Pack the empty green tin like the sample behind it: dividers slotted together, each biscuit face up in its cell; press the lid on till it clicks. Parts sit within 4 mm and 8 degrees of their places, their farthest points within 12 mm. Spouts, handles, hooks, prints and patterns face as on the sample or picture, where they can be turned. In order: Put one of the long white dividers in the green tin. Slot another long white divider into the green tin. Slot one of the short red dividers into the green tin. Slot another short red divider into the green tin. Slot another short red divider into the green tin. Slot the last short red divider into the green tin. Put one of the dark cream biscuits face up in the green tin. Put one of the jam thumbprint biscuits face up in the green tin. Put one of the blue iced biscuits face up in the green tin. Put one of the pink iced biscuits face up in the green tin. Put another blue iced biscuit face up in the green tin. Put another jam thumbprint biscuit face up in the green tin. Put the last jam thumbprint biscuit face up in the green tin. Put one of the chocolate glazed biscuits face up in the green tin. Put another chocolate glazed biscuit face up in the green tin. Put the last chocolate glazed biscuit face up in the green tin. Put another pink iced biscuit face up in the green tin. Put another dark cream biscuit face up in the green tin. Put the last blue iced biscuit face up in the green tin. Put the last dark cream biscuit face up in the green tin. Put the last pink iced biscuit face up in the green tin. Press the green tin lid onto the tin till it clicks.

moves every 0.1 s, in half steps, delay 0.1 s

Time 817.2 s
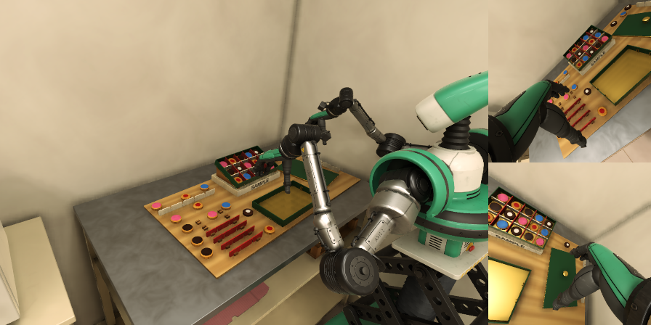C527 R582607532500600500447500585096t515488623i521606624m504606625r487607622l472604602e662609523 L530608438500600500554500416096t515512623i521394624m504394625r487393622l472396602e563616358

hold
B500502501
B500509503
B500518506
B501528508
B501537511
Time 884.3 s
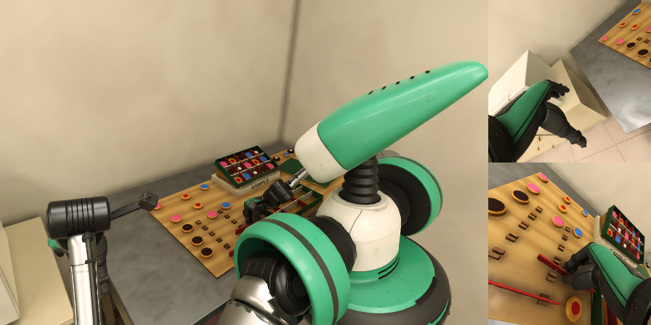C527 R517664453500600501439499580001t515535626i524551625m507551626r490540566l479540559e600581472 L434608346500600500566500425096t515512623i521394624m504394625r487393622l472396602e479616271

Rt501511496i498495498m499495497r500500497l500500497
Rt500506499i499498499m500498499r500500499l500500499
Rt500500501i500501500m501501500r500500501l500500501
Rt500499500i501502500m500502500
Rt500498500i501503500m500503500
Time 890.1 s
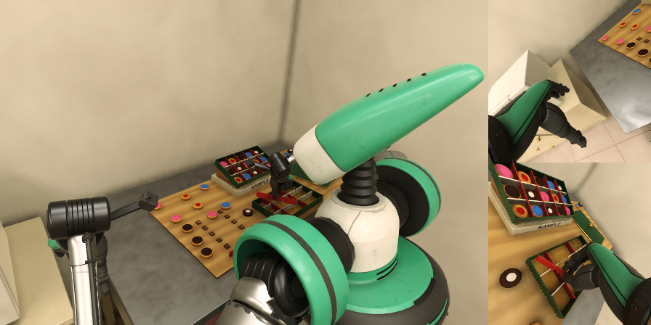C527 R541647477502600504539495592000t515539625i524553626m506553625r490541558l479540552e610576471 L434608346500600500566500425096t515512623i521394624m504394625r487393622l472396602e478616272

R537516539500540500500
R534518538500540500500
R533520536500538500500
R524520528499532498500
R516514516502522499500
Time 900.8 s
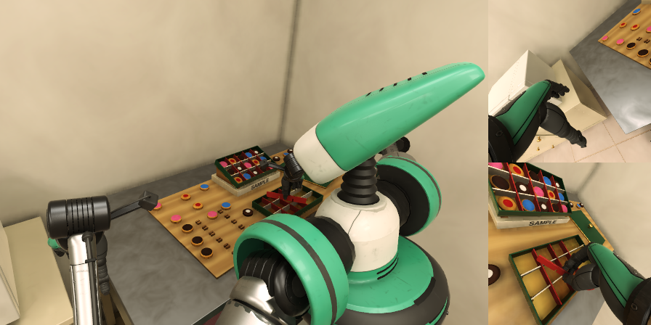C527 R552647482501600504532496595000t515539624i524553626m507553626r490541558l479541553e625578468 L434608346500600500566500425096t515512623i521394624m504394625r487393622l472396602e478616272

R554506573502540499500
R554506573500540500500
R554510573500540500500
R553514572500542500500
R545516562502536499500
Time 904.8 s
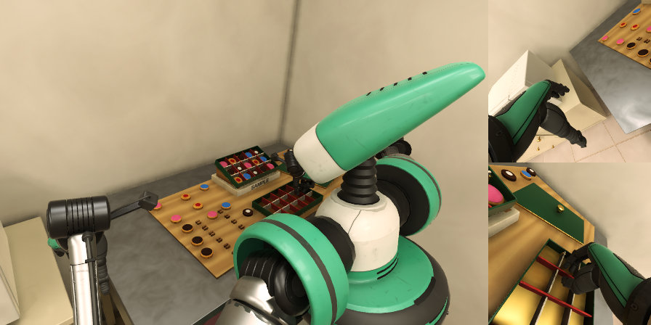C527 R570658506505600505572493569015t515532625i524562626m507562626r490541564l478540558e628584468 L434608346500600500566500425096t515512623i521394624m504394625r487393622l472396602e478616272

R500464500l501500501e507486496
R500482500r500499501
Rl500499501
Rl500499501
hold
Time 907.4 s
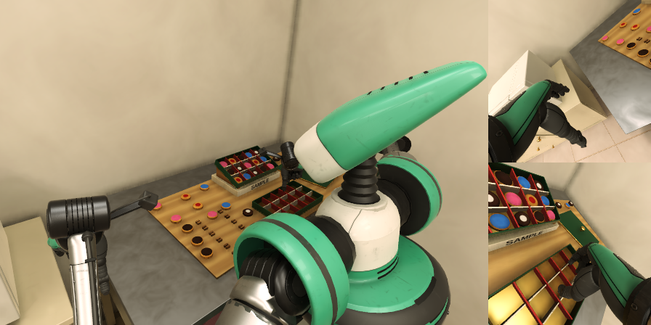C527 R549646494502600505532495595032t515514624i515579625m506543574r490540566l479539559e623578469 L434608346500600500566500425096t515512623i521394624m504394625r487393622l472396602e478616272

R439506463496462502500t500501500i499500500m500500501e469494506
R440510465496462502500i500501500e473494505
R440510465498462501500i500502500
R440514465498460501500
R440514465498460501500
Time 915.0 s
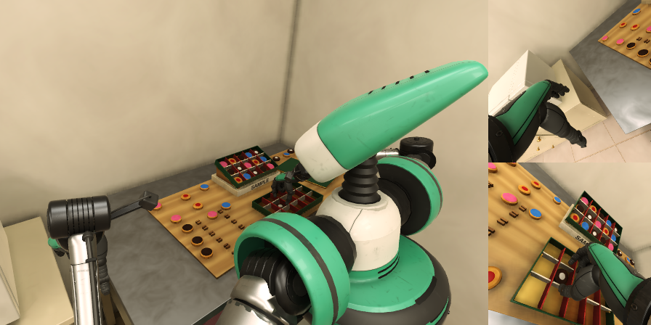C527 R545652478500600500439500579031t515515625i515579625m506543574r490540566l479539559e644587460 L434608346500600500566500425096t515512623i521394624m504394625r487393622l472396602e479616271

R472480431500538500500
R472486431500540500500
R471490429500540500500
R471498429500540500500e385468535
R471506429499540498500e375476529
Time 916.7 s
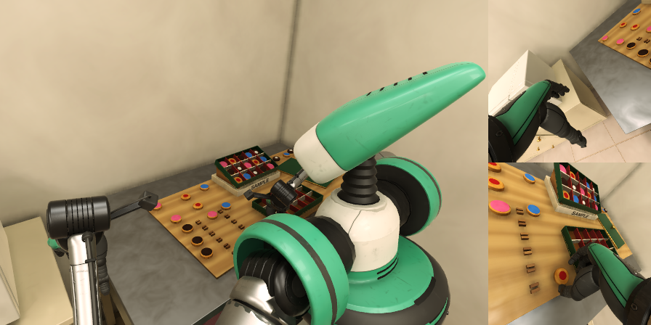C527 R533659448500600500502500600031t515515625i515579625m506543574r490540566l479539559e595583472 L434608346500600500566500425096t515512623i521394624m504394625r487393622l472396602e478616272

R503534501498502501500
R501530502
R501520502
hold
hold
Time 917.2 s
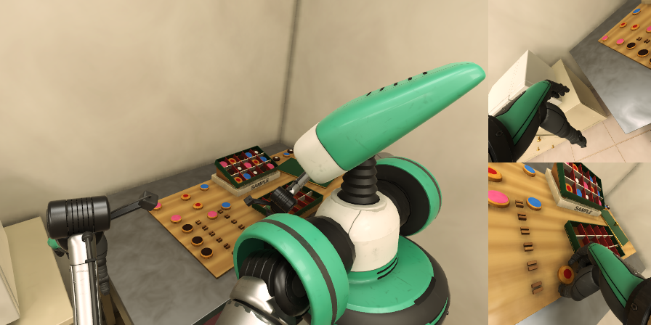C527 R533664449500600500503500600031t515515624i515579625m506543574r490540566l479539559e595586472 L434608346500600500566500425096t515512623i521394624m504394625r487393622l472396602e478616272

Rt501503500i500497500
Rt500509500i500492500
Rt500502500i500497500
Rt501506499i501494499m500500499r500500499l500500499
Rt501510499i501491499m500500497r500500497l500500497
Rt501510499
Rt501510499m500500497r500500497l501500497
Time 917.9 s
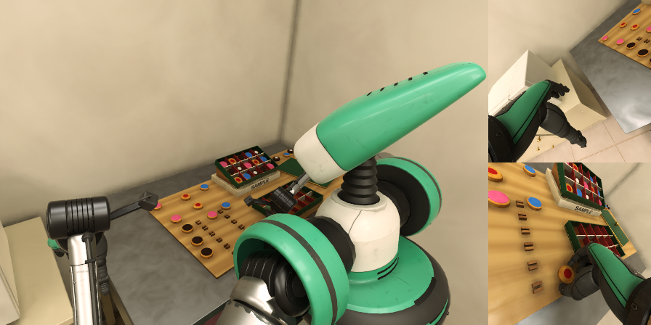C527 R533664448500600499503501600024t515518624i515571625m507543571r490540564l479539557e595586472 L434608346500600500566500425096t515512623i521394624m504394625r487393622l472396602e478616272

Rt501510498i501494499m500500497r500500497l501501498
Rm500500497r500500497l501501498
Rt501510499m500500497r500500497l500500498
R500494500m500500497r500500497l500500498
R500478500
R500458500t500508499i500493499m500500497r500501498l500501498e505474497
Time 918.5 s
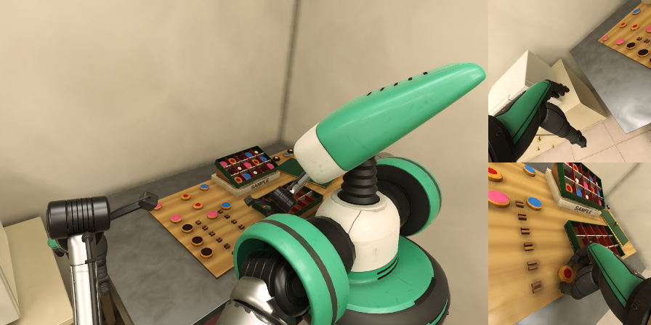C527 R533663449500600499503501600022t515521624i516572625m507543566r491540559l479540553e595586472 L434608346500600500566500425096t515512623i521394624m504394625r487393622l472396602e478616272

R501444502500504500500
R512438514500512500500
R530442534500520500500i501492499m500501499r499501499l500501499
R543464554500526500500
R552500567500528500500
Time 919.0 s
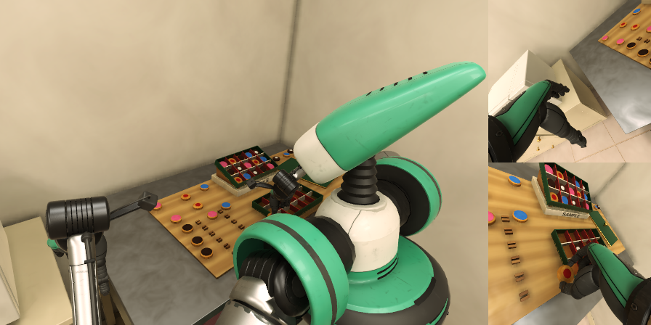C527 R538650454499600500515500599022t515521624i515572625m507544563r490541557l478542551e604580472 L434608346500600500566500424096t515512623i521394624m504394625r487393622l472396602e478616272

R549524560500524500500m500501499r500501499e557510496
R536530544502518499500
R520520523502510499500
R507512510
hold
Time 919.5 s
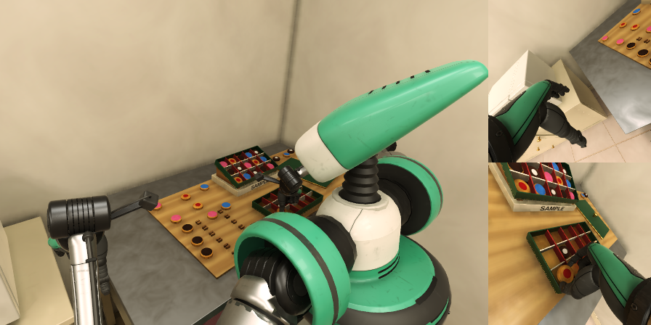C527 R545655464500600500528500596023t515521624i515572625m507545562r490542556l478542551e613583471 L434608346500600500566500424096t515512623i521394624m504394625r487393622l472396602e479616271

hold
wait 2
R504502500
R506504499t500506499i501494499r500501500
R506504499t500502500i500498500
Rt500499500i500501500r500499500
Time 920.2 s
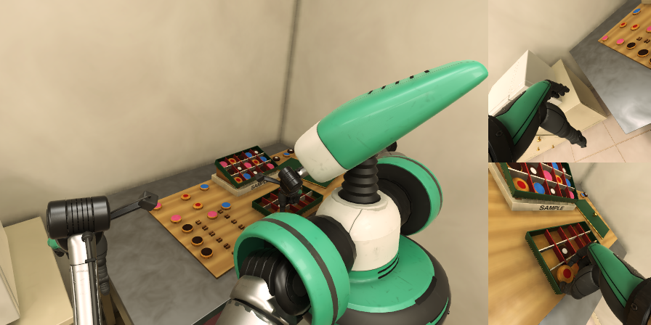C527 R546656464500600500528500596023t515521624i515572625m507545562r490542556l478542551e614583471 L434608346500600500566500425096t515512623i521394624m504394625r487393622l472396602e479616271

Rt500499500i500501500r500499500
Rt500498500i500502500
Rt500498500i500502500
Rt500497500i500503500m500500501r500500501l500500501
Rm500499505r500500503l500498504
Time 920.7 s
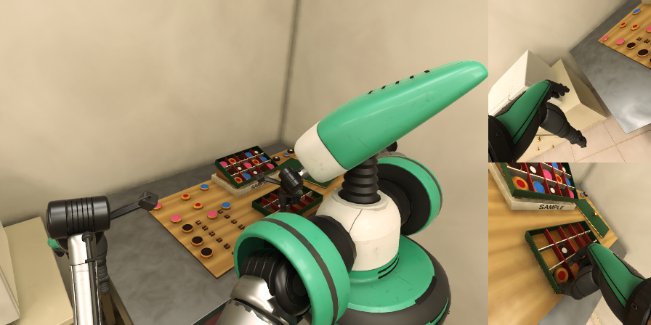C527 R546656464500600500528500596027t515518625i515575625m507545562r490542556l478542551e614583471 L434608346500600500566500425096t515512623i521394624m504394625r487393622l472396602e479616271

Rm500498507r500499503l500499503
Ri500501500m500498508r500499507l501498505
Rm500500506l500500503
Rm500501504l500500503
Rm500501503r500500502l500500502
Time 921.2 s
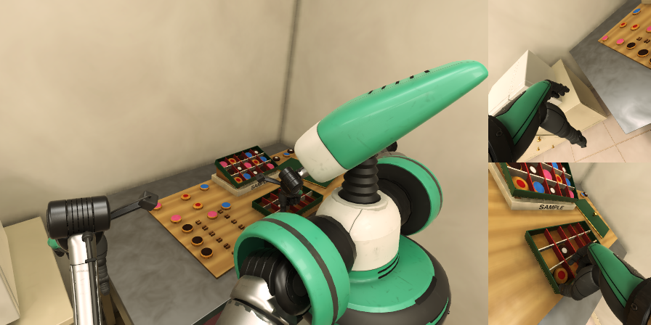C527 R546656464500600500528500596029t515516625i515577625m507543572r490540564l478540557e614583471 L434608346500600500566500425096t515512623i521394624m504394625r487393622l472396602e479616271

Rr500500502l501499502
hold
hold
R492486502500498500500t501498500i500502500
R481474506500494500500
R450472516500486500500t500499500
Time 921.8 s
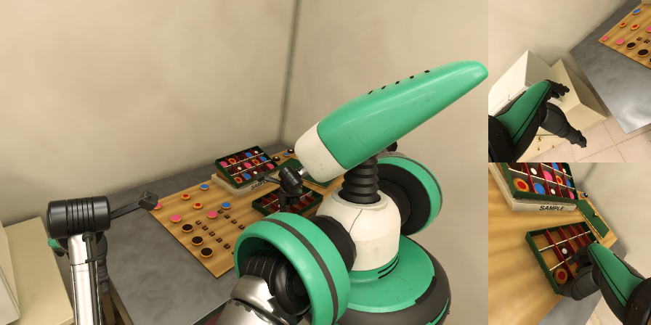C527 R545653465500600500526500596031t515515625i515578625m507544574r490540566l479539559e613582471 L434608346500600500566500425096t515512623i521394624m504394625r487393622l472396602e479616271

R420482525500480500500
R403492530500476500500e436484503
R398496530500474500500
R396500531501472502500
R396502531501472502500
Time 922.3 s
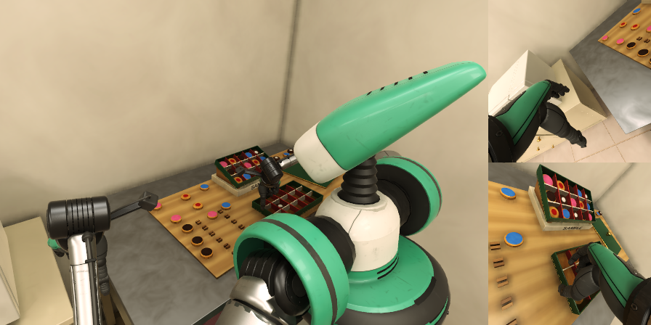C527 R522651472500600500506500600032t515515625i515579625m507544574r490540566l479539559e598580472 L434608346500600500566500425096t515512623i521394624m504394625r487393622l472396602e478616272

R399508532501472502500
R399510532501472502500e438504491
R401518531501472502500e437510489
R407520530501474502500e440514487
R432526521501480502500e456518490
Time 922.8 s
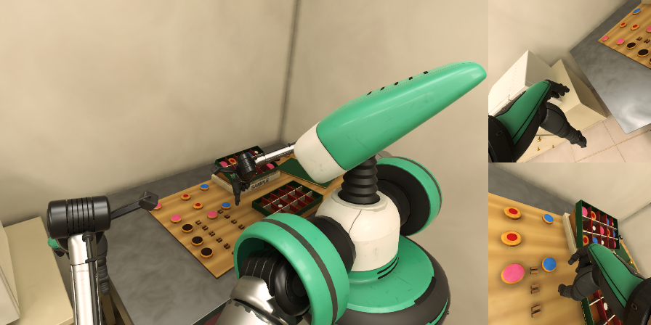C527 R497655480501600500483501599032t515515625i515579625m507544574r490540566l479539559e582582469 L434608346500600500566500425096t515512623i521394624m504394625r487393622l472396602e478616272

R458522514501486502500
R483518507
hold
R500500500
hold
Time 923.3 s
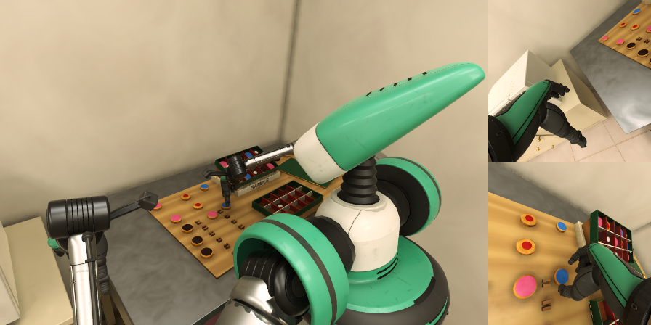C527 R491658482500600500477500597032t515515625i515579625m507544574r490540566l479539559e578584468 L434608346500600500566500425096t515512623i521394624m504394625r487393622l472396602e478616272

hold
R502512499
R504526500
R504536500
R503532501
R500520500
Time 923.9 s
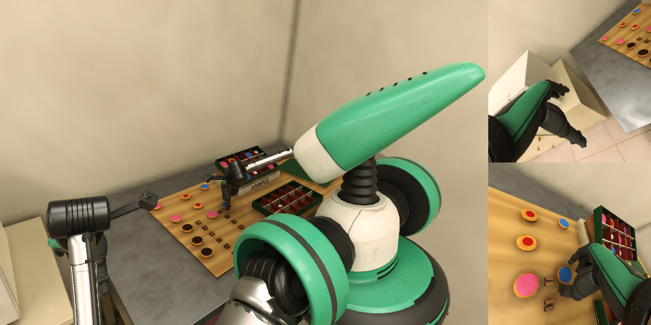C527 R492664482500600500477500597032t515515625i515579625m507544574r490540566l479539559e578587468 L434608346500600500566500425096t515512623i521394624m504394625r487393622l472396602e478616272

hold
hold
Rt501504500i500497500
Rt501509500i500491500
Rt501502500i500497500
Rt500507499i500495499m500500499r500500499
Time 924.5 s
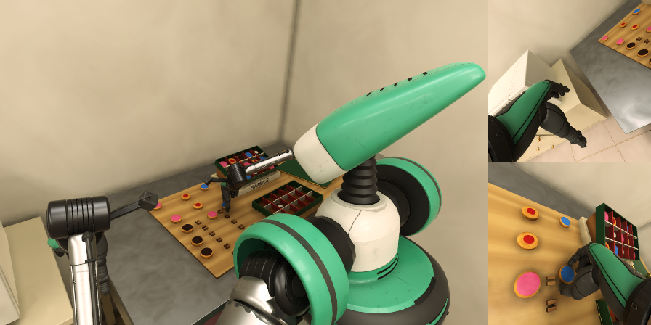C527 R492664482500600500477500597025t515519625i515574626m507544574r490540566l479539559e578588468 L434608346500600500566500425096t515512623i521394624m504394625r487393622l472396602e478616272

Rt501511498i501491498m500500497r500500497l500500497
Rl501500497
Ri501493499m500500497r500500497
Rm500500497r500500497l501501498
Rm500500497l500500498
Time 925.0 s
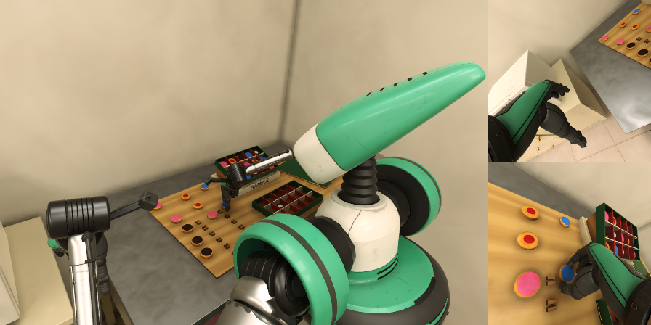C527 R492665481500600500477500597022t515521624i515572625m507544570r491540562l480539556e578588468 L434608346500600500566500425096t515512623i521394624m504394625r487393622l472396602e478616272

Rm500500497r500500497l500500498
R500492500m500500497l500500498
R500474500m500500497r499500497l500501498
R506456499
R521446497501506502500t500508499m500500497r500501498l500501498e521470505
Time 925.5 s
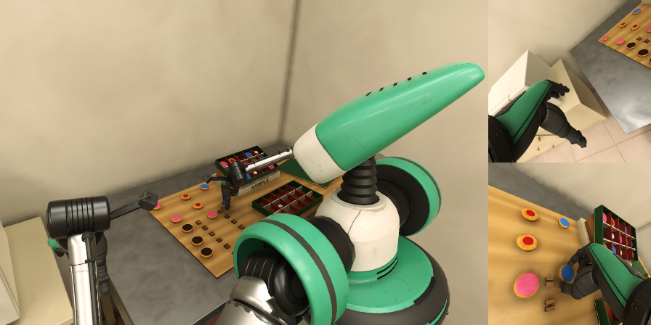C527 R492660482500600500477500597022t515521624i515572625m507544566r490540558l479540553e579586469 L434608346500600500566500425096t515512623i521394624m504394625r487393622l472396602e478616272

R549450494500512500500e539466509
R581460490500520500500
R602474487500524500500m500501499r499501499l500501499
R612484489500526500500
R614490488499526498500e583492507
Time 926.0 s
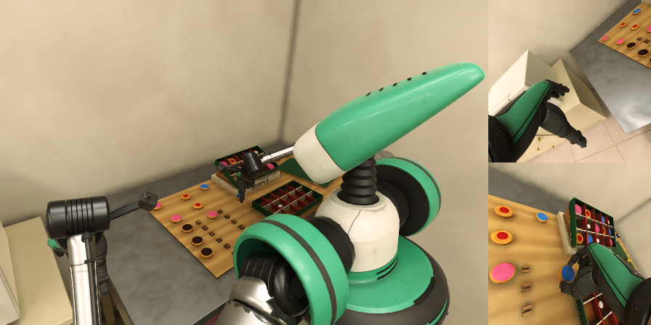C527 R512651479499600501493499600022t515521624i515572625m507545563r490542557l478541551e595580472 L434608346500600500566500425096t515512623i521394624m504394625r487393622l472396602e478616272

R616496487499526498500r500502499e583496502
R616498487499526498500e588500498
R618504486499528498500e590508494
R614504488499528498500e587510489
R613514486499526498500e584516484
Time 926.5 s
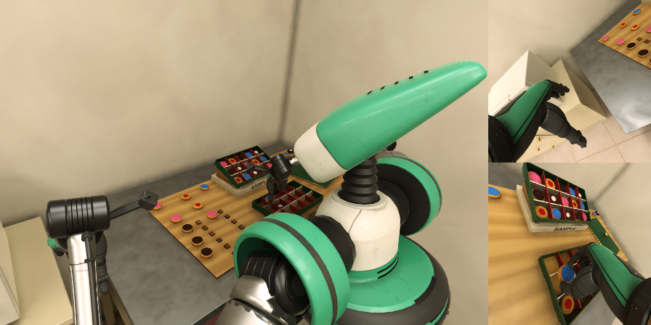C527 R540651476499600501516499599022t515521624i515572625m507545563r490543556l478542551e617581471 L434608346500600500566500424096t515512623i521394624m504394625r487393622l472396602e478616272

R595518490499522498500
R569518492499516498500
R540518494499510498500
R517510498
hold
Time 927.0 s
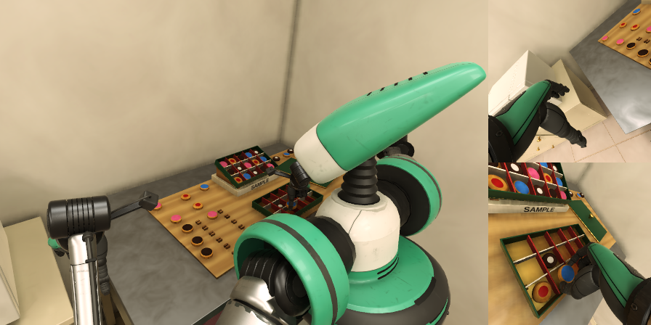C527 R556655474499600500528500596022t515521624i515572625m507545563r490543556l478542550e629585467 L434608346500600500566500425096t515512623i521394624m504394625r487393622l472396602e478616272

hold
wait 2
R500508496
R500514491t501506499i500494499
Rt500502500i500498500
Rt500499500i500501500
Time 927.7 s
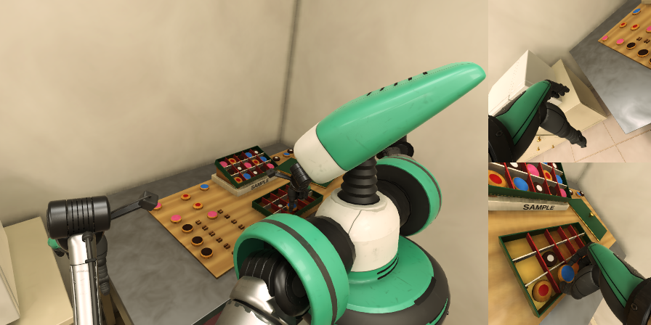C527 R556657473500600500528500596023t515521624i515572625m507545563r490543556l478542550e628585468 L434608346500600500566500425096t515512623i521394624m504394625r487393622l472396602e478616272

Rt500499500
Rt500498500i500502500
Rt500498500i500502500
R500500500t500498500i500502500
Rt500497500m500499504r500498504l500499503
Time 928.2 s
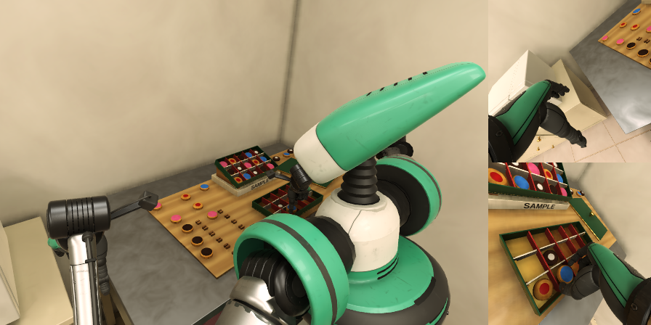C527 R556657473500600500528500596027t515519624i515575625m507545563r490543556l478542550e628585468 L434608346500600500566500425096t515512623i521394624m504394625r487393622l472396602e478616272

Rt500498500i500501500m500499506r500499503
Rm500500506r500498507l501498506
Rm500500506r500500504l500499503
Rm500500505r500500504
Rm500499504r500500502l500500502
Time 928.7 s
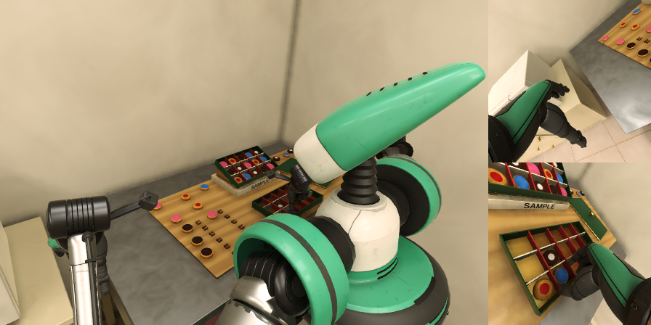C527 R556657473500600500528500596029t515517624i515576625m507544571r490541562l478540556e628585468 L434608346500600500566500425096t515512623i521394624m504394625r487393622l472396602e478616272

Ri500501500r500500502
R495490498t500498500i500502500
R486474499500496500500r500499501l501500502
R459466495500486500500r500499501
R423470492499476498500
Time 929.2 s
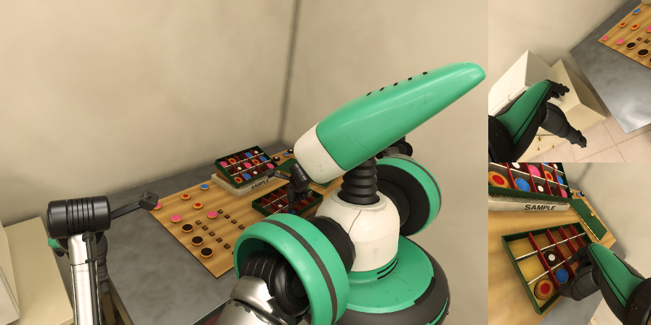C527 R554654473499600500526500597031t515515624i515578625m507543574r490541565l479539559e626584468 L434608346500600500566500425096t515512623i521394624m504394625r487393622l472396602e478616272

R394480489499470498500e409474520
R382488489500468500500e401476515
R382494489500466500500e405486509
R382496489501466502500e408492502
R384502488501466502500e410494497
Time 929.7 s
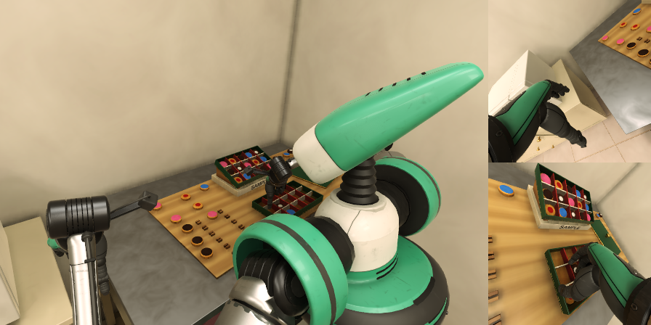C527 R527650470501600500500500600031t515515624i515578625m507543574r490540566l479539559e602579472 L434608346500600500566500425096t515512623i521394624m504394625r487393622l472396602e478616272

R382502489501466502500
R382508489500466500500
R382512489500466500500
R384516488499466503500e421514481
R387522489499466503500e424518478
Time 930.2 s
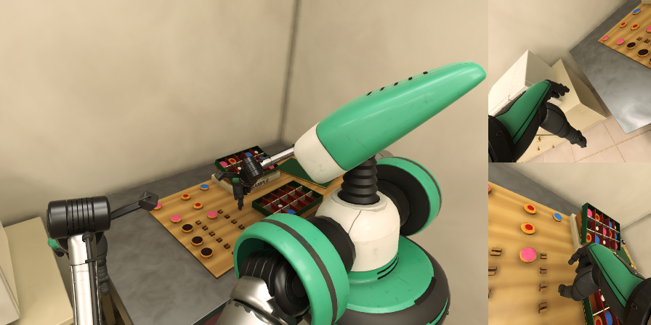C527 R497652467502600500471500596031t515515624i515578625m507543574r490540566l479539559e581581469 L434608346500600500566500425096t515512623i521394624m504394625r487393622l472396602e478616272

R405524493501470502500e436518478
R434528495501478502500e456518483
R463524499501486502500e476516490
R487514500
hold
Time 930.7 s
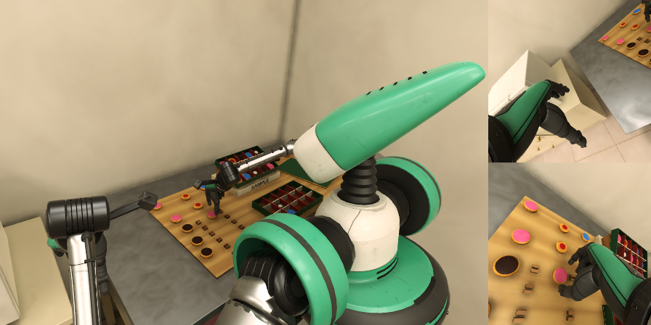C527 R480657466501600500453501588031t515515624i515578625m507543574r490540566l479539559e570584465 L434608346500600500566500425096t515512623i521394624m504394625r487393622l472396602e478616272

hold
hold
hold
R503512501501500502500
R505526502499500503500
R505536502
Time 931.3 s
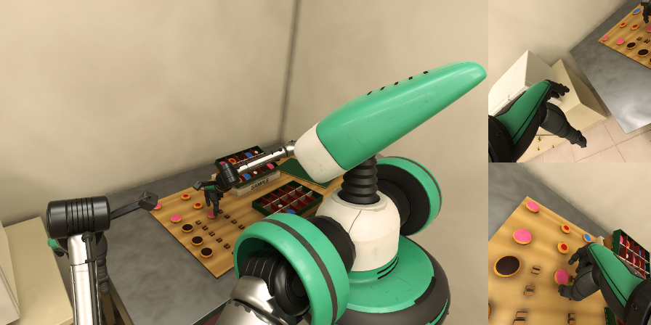C527 R479660466500600500452500588031t515515624i515578625m507543574r490540566l479539559e571586465 L434608346500600500566500425096t515512623i521394624m504394625r487393622l472396602e478616272

R503532501
R500518500
hold
hold
R500502500t501503500i500497500
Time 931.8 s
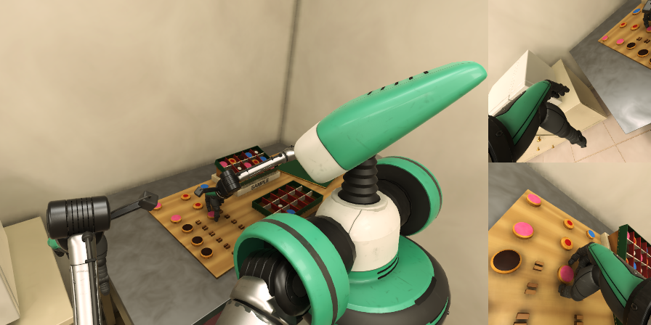C527 R480665466500600500452500588031t514515624i515578625m507543574r490540566l479539559e570588465 L434608346500600500566500425096t515512623i521394624m504394625r487393622l472396602e478616272

Rt501509500i500492500
Rt501502500i500499500
Rt501508499i501495499m500500499r500500499l500500499
Rt501511499i501492499m500500497r500500497l500500497
hold
Rt501510499m500500497r500500497l501500497
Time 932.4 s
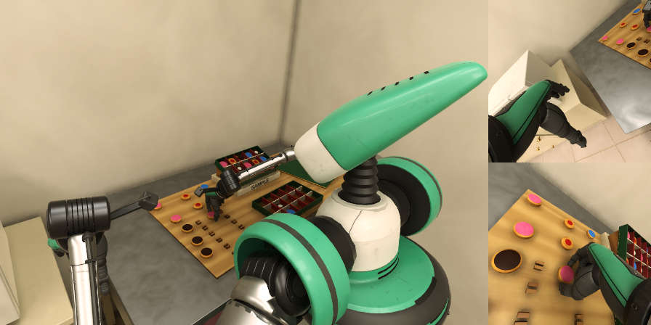C527 R480665466500600499452500588024t515518624i516571625m507543572r490540564l479539557e570588465 L434608346500600500566500425096t515512623i521394624m504394625r487393622l472396602e478616272

Rt501511498i500494499m500500497r500500497l501501498
Rm500500497l501501498
Ri501493499m500500497r500500497l500500498
R501492502m500500497l500500498
R501474502m500500497r500501497l500500498
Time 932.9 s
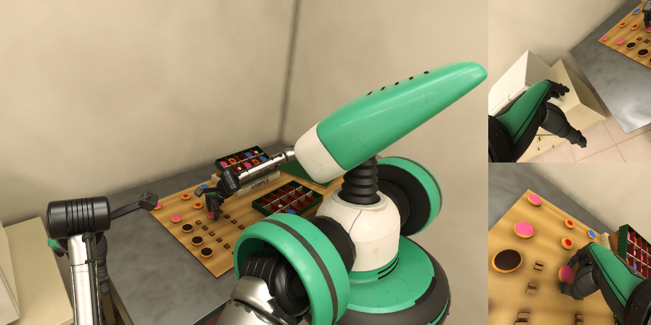C527 R480665466500600499452500588023t515520624i515571625m507543567r490540560l479540554e571588465 L434608346500600500566500425096t515512623i521394624m504394625r487393622l472396602e478616272

R506456503e512474505
R520448507500498500500m500501498l500501498e525464509
R547452515500496500500t500509499m500501498r499501499
R576462527500494500500
R601476534500494500500
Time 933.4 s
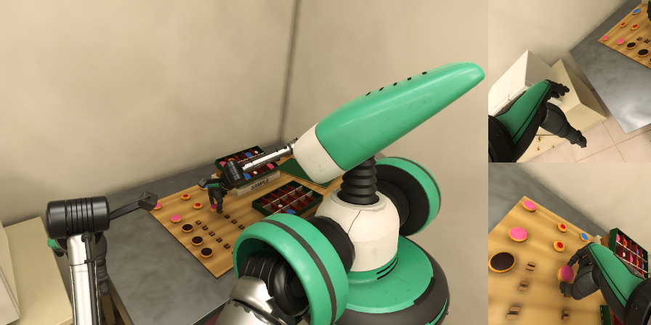C527 R486654468499600500451500587023t515521624i516572625m507544564r490542557l478541551e581581469 L434608346500600500566500425096t515512623i521394624m504394625r487393622l472396602e478616272

R608484539500492500500m500501499r500501499l500501500
R609486537500492500500e623490513
R607490537500492500500e624494503
R609492537499492498500e619500492
R609496537499492498500
